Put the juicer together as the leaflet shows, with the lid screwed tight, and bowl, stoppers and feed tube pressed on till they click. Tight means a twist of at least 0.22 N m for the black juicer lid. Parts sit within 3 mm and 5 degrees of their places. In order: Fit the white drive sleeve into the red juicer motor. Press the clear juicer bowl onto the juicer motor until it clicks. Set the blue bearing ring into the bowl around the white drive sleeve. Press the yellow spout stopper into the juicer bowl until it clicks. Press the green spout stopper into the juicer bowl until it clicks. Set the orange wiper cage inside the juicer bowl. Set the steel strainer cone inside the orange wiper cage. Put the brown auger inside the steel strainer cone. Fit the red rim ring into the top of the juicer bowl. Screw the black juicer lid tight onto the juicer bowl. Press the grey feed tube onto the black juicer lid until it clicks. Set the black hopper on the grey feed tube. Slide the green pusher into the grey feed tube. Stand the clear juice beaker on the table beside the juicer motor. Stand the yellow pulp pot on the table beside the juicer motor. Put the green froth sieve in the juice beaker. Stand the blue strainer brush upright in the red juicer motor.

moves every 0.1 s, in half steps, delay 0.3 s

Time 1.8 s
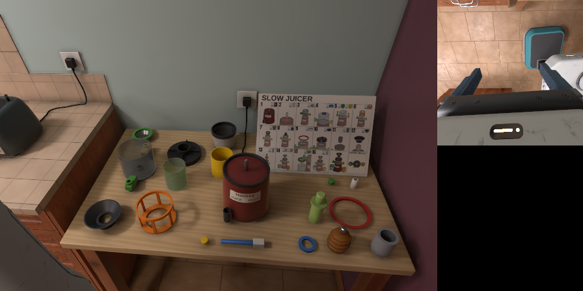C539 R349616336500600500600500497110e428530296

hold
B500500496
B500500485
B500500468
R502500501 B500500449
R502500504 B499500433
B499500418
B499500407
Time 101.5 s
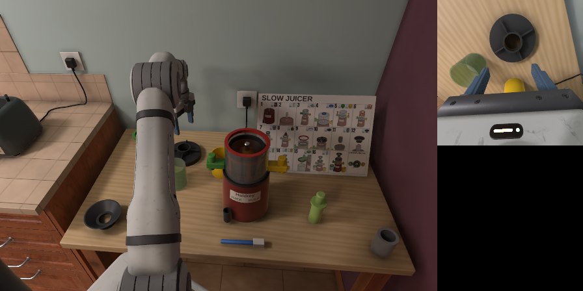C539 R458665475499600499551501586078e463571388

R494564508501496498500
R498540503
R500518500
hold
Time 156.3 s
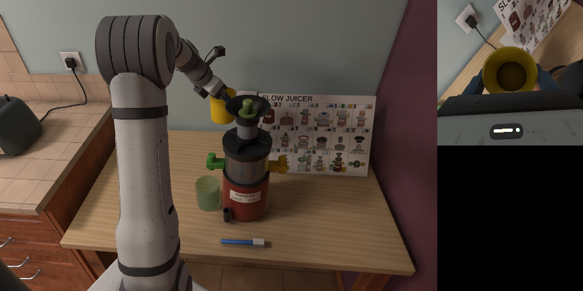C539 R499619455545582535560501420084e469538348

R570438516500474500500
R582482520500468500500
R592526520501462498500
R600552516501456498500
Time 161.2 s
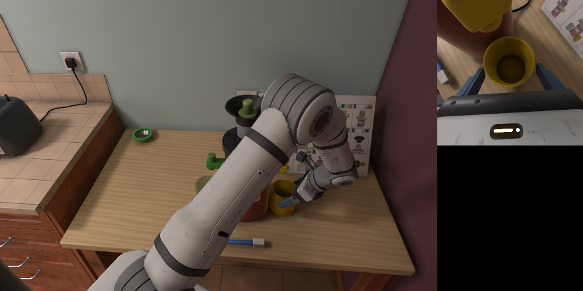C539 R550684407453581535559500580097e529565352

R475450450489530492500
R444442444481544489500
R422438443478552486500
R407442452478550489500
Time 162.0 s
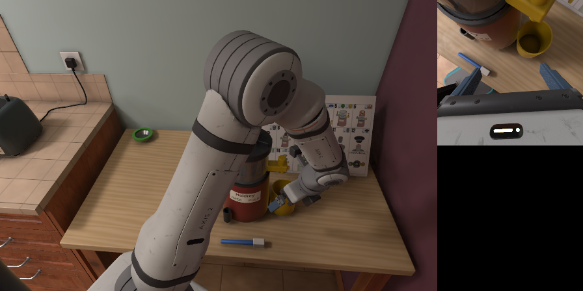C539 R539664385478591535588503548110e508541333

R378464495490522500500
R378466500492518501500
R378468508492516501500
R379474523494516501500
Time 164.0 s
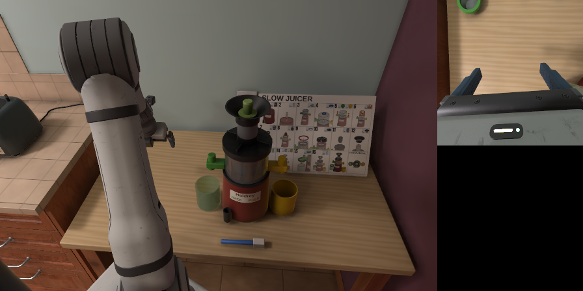C539 R437657445498588548600504496110e456539351

R446536619515504496500
R447538617515504496500
R447540617517504497500
R453542609514504498500
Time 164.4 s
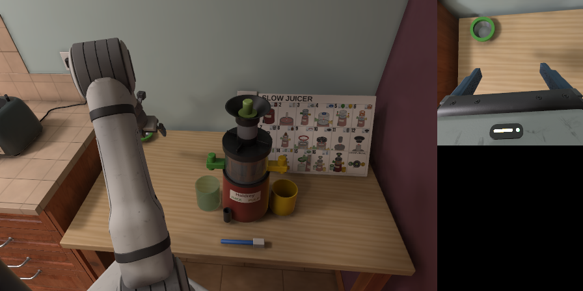C539 R425663469501582557600503494110e447552368

R457542597512502497500
R460544585511502498500
R465546578511502498500
R470552572510502497500
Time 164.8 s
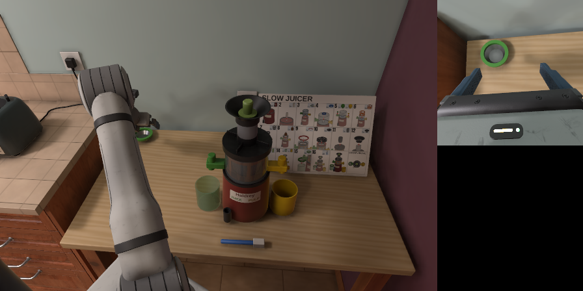C539 R414671492504576564600502491110e439570382

R471558563507500498500
R477556548504500498500
R488544531
R495528516503500500500
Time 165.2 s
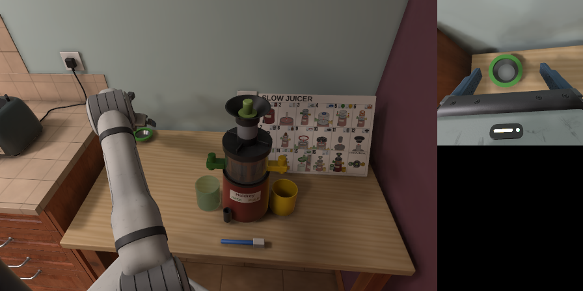C539 R406681508506572569599501490110e433590391

hold
R502504501
hold
hold
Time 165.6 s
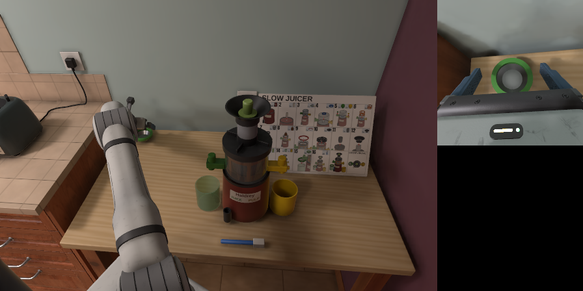C539 R403688513506571570599501490110e431604395

hold
R500522500
R502542501498502499494
R502550501
R500540500
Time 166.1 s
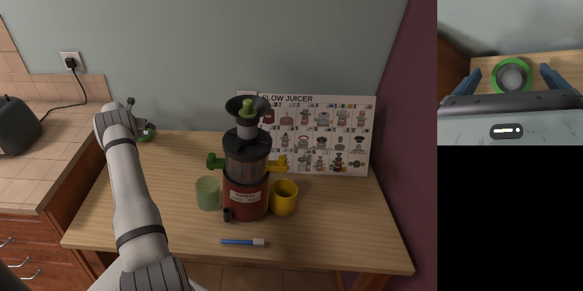C539 R404689513506571571599501490110e431605395

R500522497
R500508500
R500500500
R500500500500500500485
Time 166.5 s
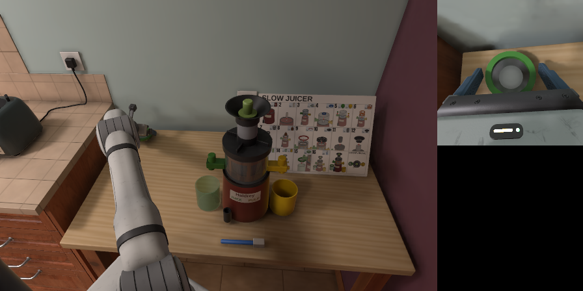C539 R404697514507571570599500489104e430612397

hold
hold
hold
R501498498500500500496
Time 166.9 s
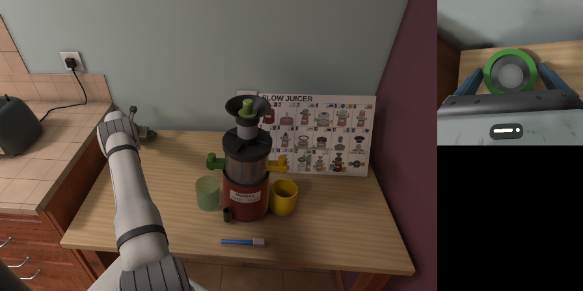C539 R404699513507571570599500489101e430613397

hold
hold
hold
R500484500
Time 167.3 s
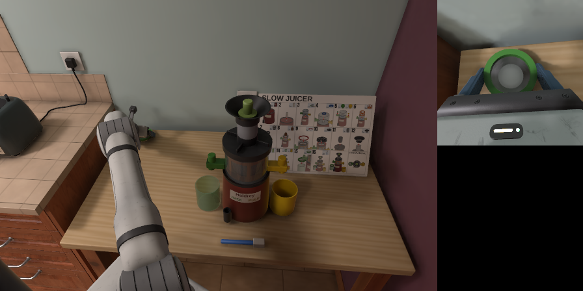C539 R404699513507571570599500489091e430613397

R500468497
R507462488500502500500
R516466475500506500500
R536466447500516500500
R554466418500524500500
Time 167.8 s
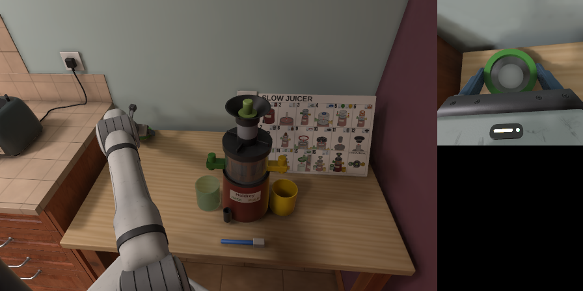C539 R404696513507571570599501489091e430610396

R567466398500530500500
R575468391498534499500
R576470389498534499500
R577470388498534499500
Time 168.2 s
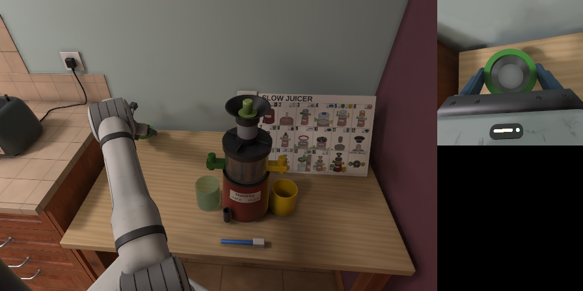C539 R411689503514571569598501479091e431593392

R577470388498536499500
R577470388498536499500
R578470386498534499500
R578470386498534499500
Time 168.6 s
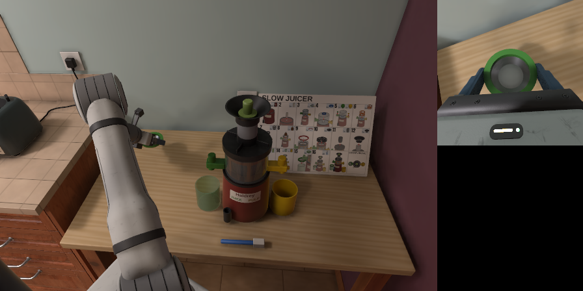C539 R426682479530571564590501457091e434574383

R576470385498536499500
R575472387498536499500
R575474387498536499500
R578474386500534500500
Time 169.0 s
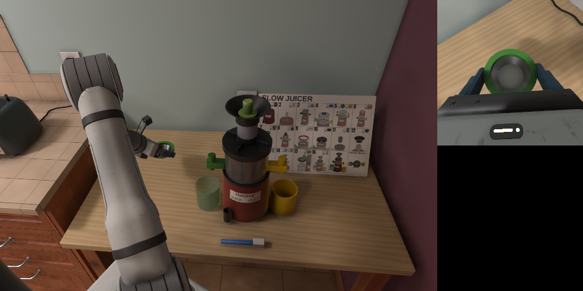C539 R442676455544571555577501437091e438560373

R581478388500534500500
R582484394498534499500
R577498415498530499500
R570510442498522499500
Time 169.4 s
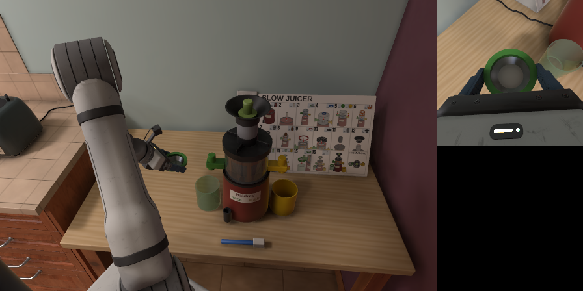C539 R457670431556571542559501420091e443549362

R565524478498512499500
R560530506
R549524518500502500500
R533510516
